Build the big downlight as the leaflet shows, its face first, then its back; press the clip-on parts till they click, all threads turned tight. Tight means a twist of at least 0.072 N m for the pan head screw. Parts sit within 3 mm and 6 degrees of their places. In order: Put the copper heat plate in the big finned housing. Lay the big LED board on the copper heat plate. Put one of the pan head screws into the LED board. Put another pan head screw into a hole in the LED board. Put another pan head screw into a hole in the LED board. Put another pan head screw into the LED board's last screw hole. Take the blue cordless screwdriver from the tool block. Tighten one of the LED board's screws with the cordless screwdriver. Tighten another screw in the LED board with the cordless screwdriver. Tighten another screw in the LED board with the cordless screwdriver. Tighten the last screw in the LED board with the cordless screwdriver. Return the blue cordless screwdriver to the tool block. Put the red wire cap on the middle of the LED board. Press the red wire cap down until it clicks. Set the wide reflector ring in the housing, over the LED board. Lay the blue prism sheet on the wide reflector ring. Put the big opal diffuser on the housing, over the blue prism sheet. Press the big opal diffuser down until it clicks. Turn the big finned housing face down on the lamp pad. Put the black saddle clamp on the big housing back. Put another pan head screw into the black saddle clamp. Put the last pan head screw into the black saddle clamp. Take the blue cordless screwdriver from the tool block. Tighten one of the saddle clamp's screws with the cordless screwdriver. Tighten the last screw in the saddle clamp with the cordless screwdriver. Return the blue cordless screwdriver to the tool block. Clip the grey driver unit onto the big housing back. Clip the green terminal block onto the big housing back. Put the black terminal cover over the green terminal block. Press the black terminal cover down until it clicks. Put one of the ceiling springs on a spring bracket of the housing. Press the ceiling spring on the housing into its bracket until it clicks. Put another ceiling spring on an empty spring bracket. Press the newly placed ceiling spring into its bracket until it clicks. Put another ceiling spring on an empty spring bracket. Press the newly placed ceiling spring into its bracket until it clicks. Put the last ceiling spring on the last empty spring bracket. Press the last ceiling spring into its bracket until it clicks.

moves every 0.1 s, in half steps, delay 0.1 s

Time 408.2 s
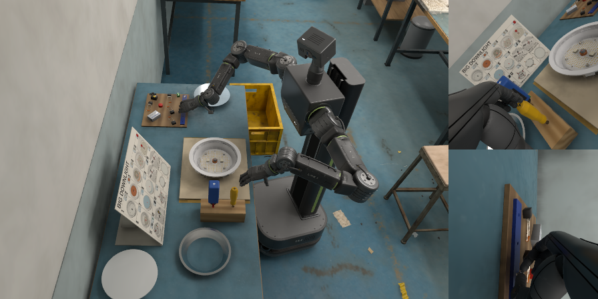C546 R458846647454573551420490441000t514529590i515547592m505536559r492534553l482534548e535779692 L542791484500600500599500485081t513510603i518411604m503410605r489410602l476412586e635764463

hold
Rt500499500i500501500
Rt500498500i500502500
Rt500497500i500503500
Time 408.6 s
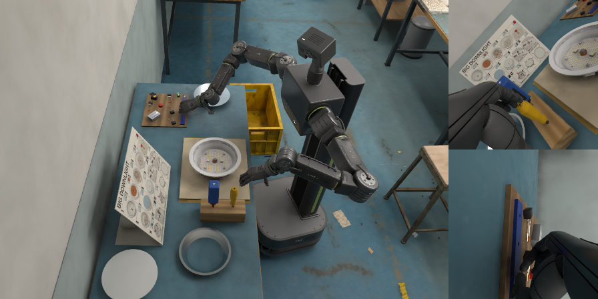C546 R458846647454572551420490441000t515529590i515547592m505536559r492534553l482534548e534779692 L542791484500600500599500485081t513510603i518411604m503410605r489410602l476412586e635764463

Rt499495500i499507500m500500501r500500501l500500501
R501498501t500497500m500500502r500500502
Rl500500501
Rm500500502l500500501
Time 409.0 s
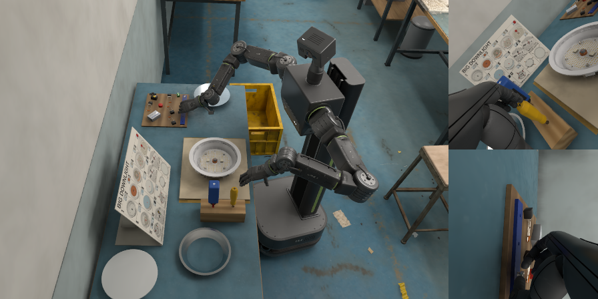C546 R458846647454572551420490441007t514525590i515554592m505536560r492534554l482534548e535779692 L542791484500600500599500484081t513510603i518411604m503410605r489410602l476412586e635764463

Rm500500502l500499501
hold
Re506510503
Rl501500501e513526504
Re520538506
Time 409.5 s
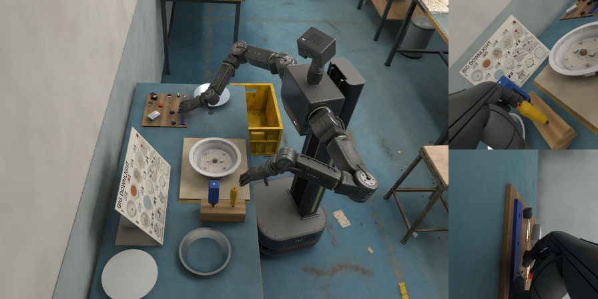C546 R458846647454572551420490441008t515525590i515555592m505536562r492534555l482533550e535780693 L542791484500600500599500485081t513510603i518411604m503410605r489410602l476412586e635764463

Re523544506
Re524546504
Re525548503
Re525548500
